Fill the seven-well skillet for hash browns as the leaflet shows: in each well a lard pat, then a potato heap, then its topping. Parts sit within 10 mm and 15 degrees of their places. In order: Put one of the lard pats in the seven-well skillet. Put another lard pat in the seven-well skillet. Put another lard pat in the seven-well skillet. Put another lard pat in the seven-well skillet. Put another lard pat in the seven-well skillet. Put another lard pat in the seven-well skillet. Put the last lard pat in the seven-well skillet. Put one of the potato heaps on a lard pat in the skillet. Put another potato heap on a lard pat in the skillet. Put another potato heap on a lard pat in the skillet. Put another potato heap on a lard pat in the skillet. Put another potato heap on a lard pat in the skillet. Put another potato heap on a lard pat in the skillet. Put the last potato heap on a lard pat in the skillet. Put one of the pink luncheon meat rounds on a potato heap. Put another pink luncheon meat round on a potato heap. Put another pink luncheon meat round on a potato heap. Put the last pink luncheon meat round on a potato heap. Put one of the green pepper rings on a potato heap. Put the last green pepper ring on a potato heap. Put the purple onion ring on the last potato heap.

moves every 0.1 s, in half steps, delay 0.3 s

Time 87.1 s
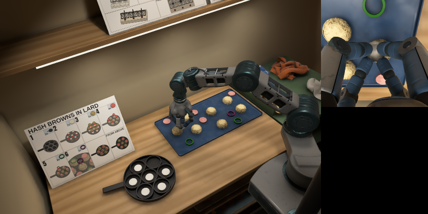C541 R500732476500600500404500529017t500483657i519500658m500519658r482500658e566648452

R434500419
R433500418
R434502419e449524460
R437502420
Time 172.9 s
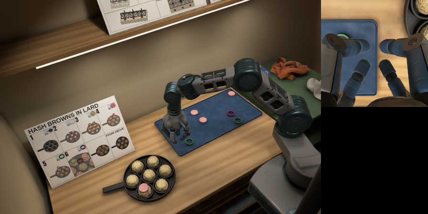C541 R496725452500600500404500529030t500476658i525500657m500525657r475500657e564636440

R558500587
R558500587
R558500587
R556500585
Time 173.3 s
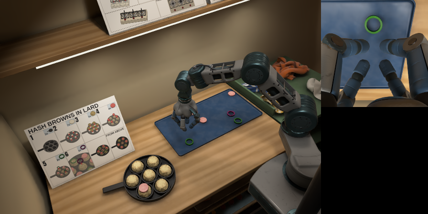C541 R508725471500600500404500529030t500476658i525500657m500525657r475500657e573636448

R548506574
R540512562
R528514542
R517512527
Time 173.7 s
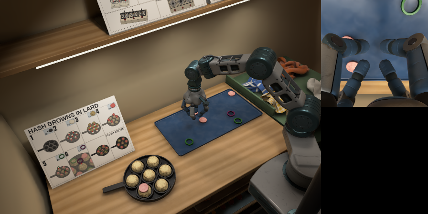C541 R521725490500600500404500529030t500476658i525500657m500525657r475500657e580636455

R508508511
hold
R500500500
hold
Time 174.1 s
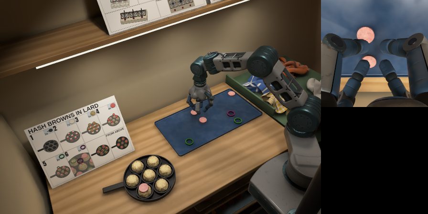C541 R527728499500600500404500529030t500476658i525500657m500525657r475500657e582637460

R501502502
R511518502
R520536503
R521554505
R514562505e499530513
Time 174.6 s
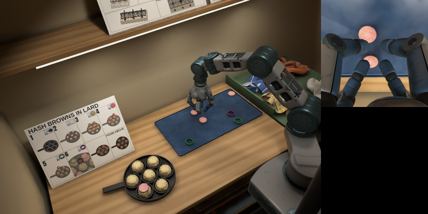C541 R528728500500600500404500529030t500476658i525500657m500525657r475500657e582637460

R507558503e495528511
R503546500
R499530498
R500518500
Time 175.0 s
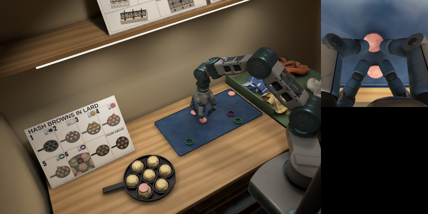C541 R531739501500600500404500529030t500476658i525500657m500525657r475500657e583641462

hold
hold
hold
Rt500505500i495500500m500495500r505500500
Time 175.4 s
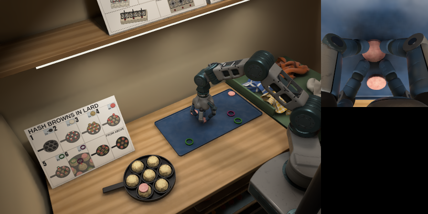C541 R532746501500600500404500529030t500476658i525500657m500525657r475500657e581644464

hold
Rt500505500m500495500r505500500
Rt500505500i495500500m500495500r505500500
Rt500501500i499500500m500499500r505500500
Rt500503498i496500498m500495498r504500498
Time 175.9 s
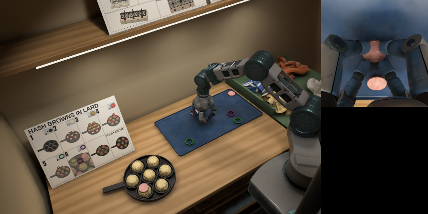C541 R532746501500600500404500529023t500479658i521500657m500522658r478500657e581644464

Rt500506496i492500495m500491495r508500495
Rt500506497
Ri492500496r508500496
hold
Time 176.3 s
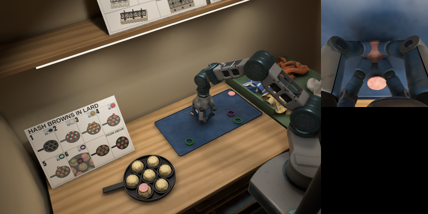C541 R532746501500600500404500529022t500480658i521500658m500521658r480500658e581644464

hold
R500492500
R499480498
R498460497
R493444490
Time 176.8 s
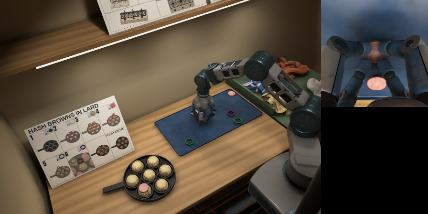C541 R532746501500600500404500529021t500481657i521500657m500520658r480500657e581644464

R476432473
R454430454
R437446437
R429466426
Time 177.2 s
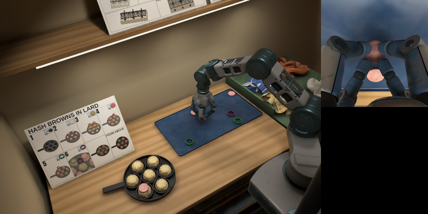C541 R531739500500600500404500529021t500481657i521500657m500520658r480500657e583640462

R424484422
R421494419e451512469
R421500419
R423500420
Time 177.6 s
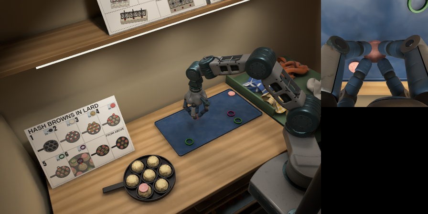C541 R519727488500600500404500529021t500481657i521500657m500520658r480500657e578636455

R423500420
R421500419
R421500419
R423500420
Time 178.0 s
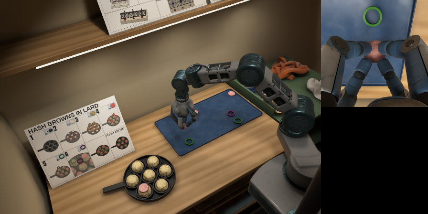C541 R502726470500600500404500529021t500481657i521500657m500520658r480500657e567638448

R423500420
R423500420e439528460
R423500417e437532457
R424500419e433534455
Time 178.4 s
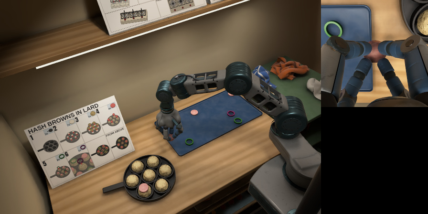C541 R485726453500600500404500529021t500481657i521500657m500520658r480500657e553642440

R421500419
R421500419
R421502419
R424502422
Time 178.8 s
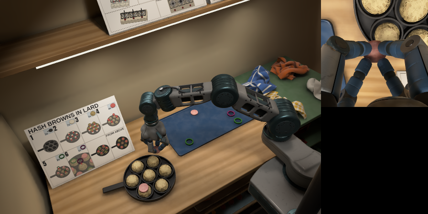C541 R468726435500600500404501529021t500481657i521500657m500520658r480500657e539648431

R434506432
R449510446
R466512463
R479512478
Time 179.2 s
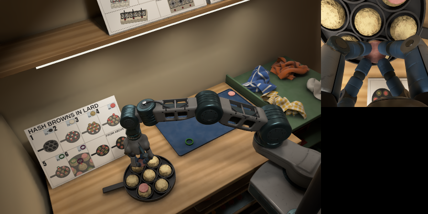C541 R452726418501600499404501529021t500481657i521500657m500520658r480500657e523656419

R490508490
hold
hold
hold
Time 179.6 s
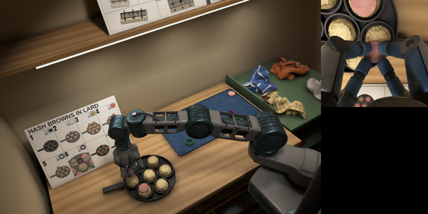C541 R443729409500600500404501529021t500481657i521500657m500520658r480500657e515663410

R499512498
R498524497
R499530498
R500528500
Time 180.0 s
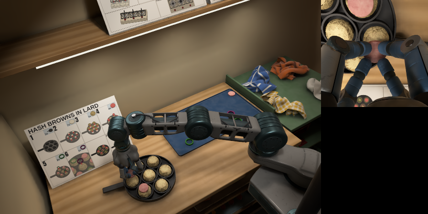C541 R443729409500600500404500529021t500481657i521500657m500520658r480500657e515663410

R500520500e497518502
R498514501e497516502
Rt500503498i494500497m500495497r505500497
Rt500498499i500500499m500500499r500500499
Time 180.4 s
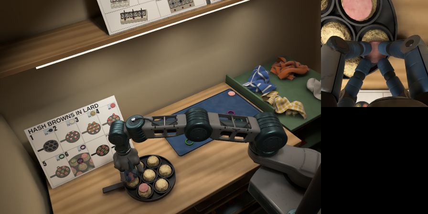C541 R443735409500600500404500529021t500481657i521500657m500520658r480500657e515666410

Rt500495500i503500500m500504500r496500500
Ri504500500r495500500
Rr496500501
hold
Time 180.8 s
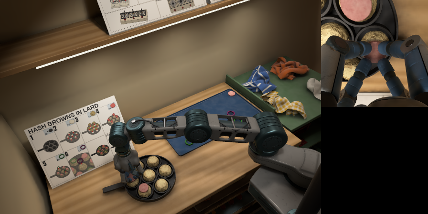C541 R442737409500600500404500529021t500480657i521500657m500521657r480500657e514668410

hold
R502488499
R503474500
R509460513
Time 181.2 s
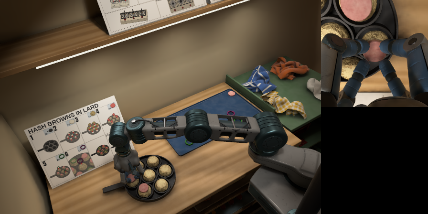C541 R442737409500600500404500529030t500476657i525500657m500524657r475500658e514668410

R521454529
R540460555
R555472576
R563484588
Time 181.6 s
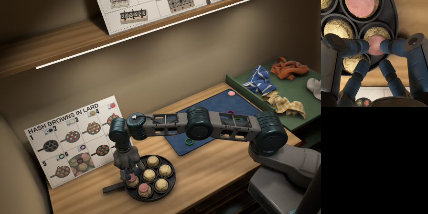C541 R444731410500600500404500529030t500476657i525500657m500524657r475500658e516665411

R564492589
R564496589e554476562
R564498589
R564500589
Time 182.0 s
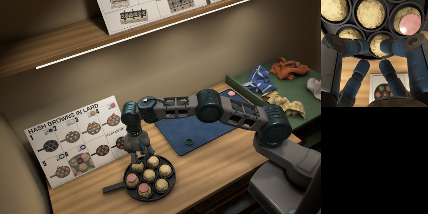C541 R455725427499600500404499529030t500476657i525500657m500524657r475500658e526655422

R562500589
R562500589
R562500589
R562498589
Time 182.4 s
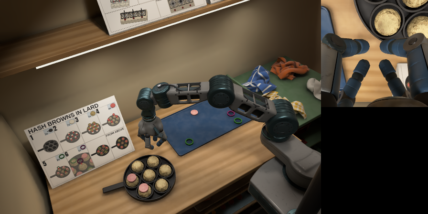C541 R469725446499600500404499529030t500476657i525500657m500524657r475500658e539649434

R562500589
R563500590e544498544
R563500590
R560498590
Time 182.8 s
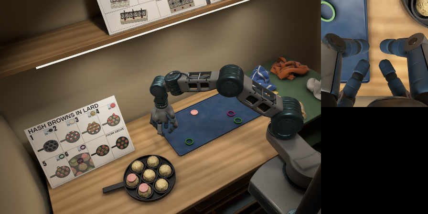C541 R482725465499600500404500529030t500476657i525500657m500524657r475500658e549645444

R559500588
R560500590
R563500590
R563500590
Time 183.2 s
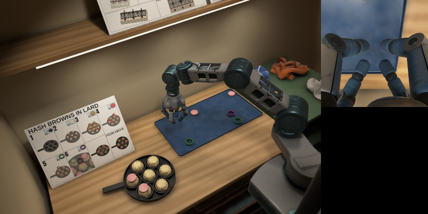C541 R495725484500600500404500529030t500476657i525500657m500524657r475500658e559645453

R558502587
R551506577
R542512561e519520530
R528514542
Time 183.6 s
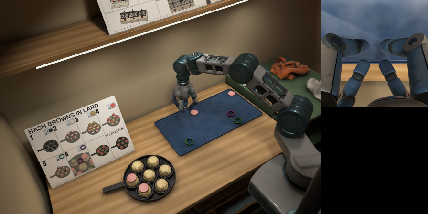C541 R509725504500600500404500529030t500476657i525500657m500524657r475500658e566645462

R519514526
R507508513
hold
hold
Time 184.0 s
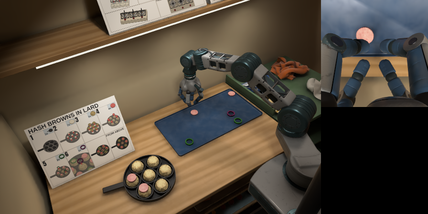C541 R517728516500600499404500529030t500476657i525500657m500524657r475500658e570648469

hold
R511518502
R521536505
R521554505
R514562502
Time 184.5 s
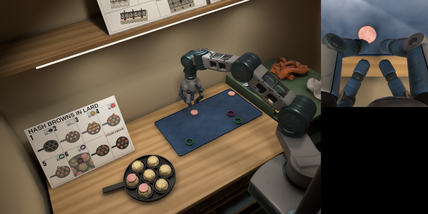C541 R517728517500600500404500529030t500476657i525500657m500524657r475500658e570649470

R507558500
R504546502
R501530502
R500516500
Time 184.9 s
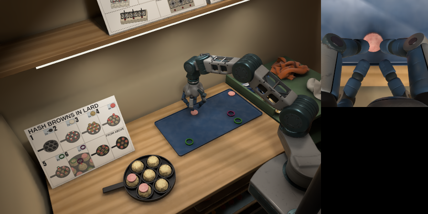C541 R521739517500600500404500529030t500476657i525500657m500524657r475500658e572652471

R499506498
hold
R500500500
Rt500505500i496500500m500495500r506500500
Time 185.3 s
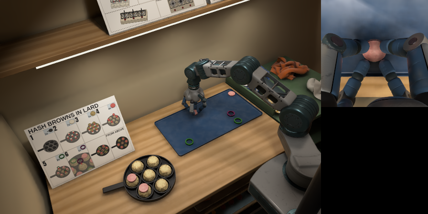C541 R521746517500600500404500529030t500476657i525500657m500524657r475500658e571655472

hold
Rt500505500m500495500r506500500
Rt500505500i496500501m500495500r506500500
Rt500501500i501500500m500499500r506500500
Rt500503498i497500498m500496498r504500498
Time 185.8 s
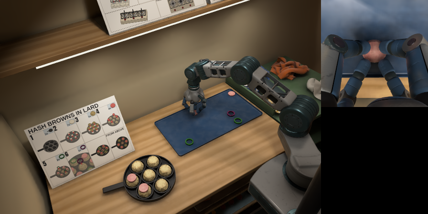C541 R521746517500600500404500529023t500479658i522500657m500521658r479500658e571655472

Rt500506497i492500496m500491496r508500495
Rt500505497i492500496m500492496
Ri492500497r507500496
hold
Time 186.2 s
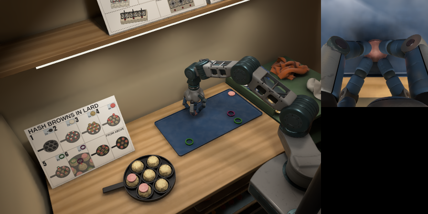C541 R521746517500600500404500529022t500480658i523500658m500521658r482500658e571654472

Rm500492496
hold
Rt500506498
R500496500i491500496m500491496r508500496
R500488500
R499470498
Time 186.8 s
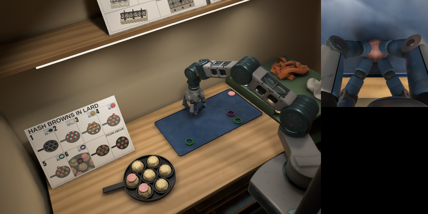C541 R521746517500600500404500529021t500480657i523500658m500520658r482500657e571655472

R499450496
R493436480
R481432457e506466471
R470440435
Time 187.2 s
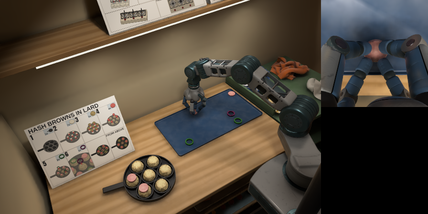C541 R521743517500600500404500529021t500480658i523500658m500520658r482500657e571653472

R465456421
R463474411
R460486408
R460494408
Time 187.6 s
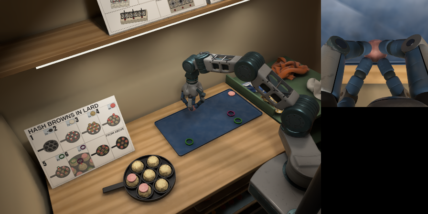C541 R518730509500600500404500529021t500480658i523500658m500520658r482500657e573646466

R459500406
R459500406
R460500408
R460500408e482500461
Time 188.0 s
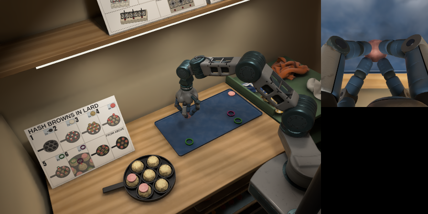C541 R509726490500600500404500529021t500480658i523500658m500520658r482500657e570640456

R460500408
R459500406
R459500406
R460500408
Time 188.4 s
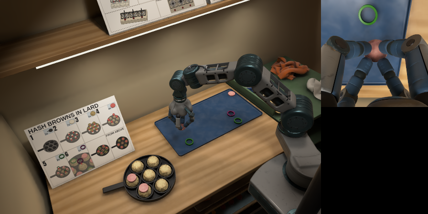C541 R500726469500600500404500529021t500480658i523500658m500520658r482500657e566638447

R462498406
R459500406
R459502406
R462504414
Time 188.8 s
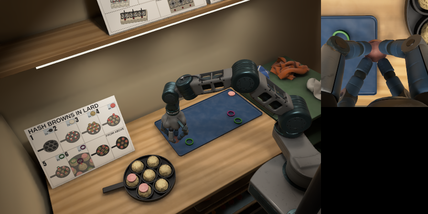C541 R492726449500600500404500529021t500480658i523500658m500520658r482500657e560638439

R468506425
R476510443e477520475
R484514465e484516485
R492510481e491506491
